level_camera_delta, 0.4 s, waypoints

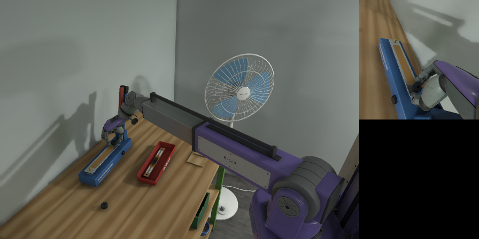R -274 779 964, 0 100 0, -97 0 -25, 29, tips 15 25 122, 24 70 123, 6 70 123, -9 31 78, -18 32 70. Base. Camera 860, 2 56 83, 100 -4 0

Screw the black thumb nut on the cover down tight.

R500500500500502500489t500504500i500492499m500495500r500500499l500500501 B500500500
